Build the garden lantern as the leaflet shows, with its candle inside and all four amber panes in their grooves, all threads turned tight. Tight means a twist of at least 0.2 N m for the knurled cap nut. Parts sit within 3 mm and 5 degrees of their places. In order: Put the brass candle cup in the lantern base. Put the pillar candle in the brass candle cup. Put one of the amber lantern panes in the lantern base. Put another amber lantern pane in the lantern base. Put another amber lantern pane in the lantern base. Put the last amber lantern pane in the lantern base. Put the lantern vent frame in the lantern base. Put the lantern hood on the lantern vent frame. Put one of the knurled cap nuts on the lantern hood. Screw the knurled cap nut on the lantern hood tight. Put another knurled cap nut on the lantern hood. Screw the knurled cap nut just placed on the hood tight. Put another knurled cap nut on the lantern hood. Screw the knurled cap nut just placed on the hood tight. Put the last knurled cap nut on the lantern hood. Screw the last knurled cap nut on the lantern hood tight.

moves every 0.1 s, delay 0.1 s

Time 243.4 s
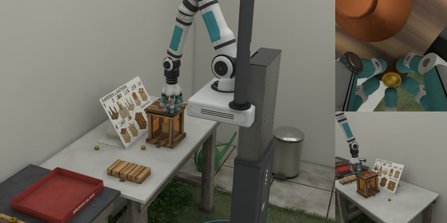C524 R503706732500600500565500424031t500476646i523493646m514519646r486519647l477492647e535550707

R501499500500501500500r501499500
R501499500500505500500t500504500i496501500m498498501r503496500l504501500
R501499500500523500500t500507500i493502500m496495501l507502500
R501499500500542500500t500510500i490503500m494492500r504496500l510503500
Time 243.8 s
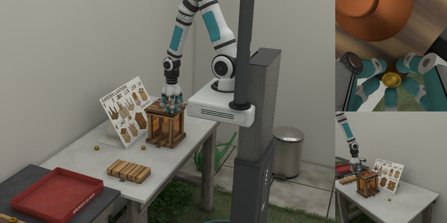C524 R503706732500600500563500423030t500477646i523493646m514519646r487518647l478493647e535550707

R501499500500551500500t500505500i495502500m496495500r504495500l505502500
R502500500500553500500t500499500i500500499m499499499l500500499
R502500500500553500500t500504497i494502496m495494496r503495497l506502496
R501500500500553500500t500509495i488504493m491490493r506491493l512503493
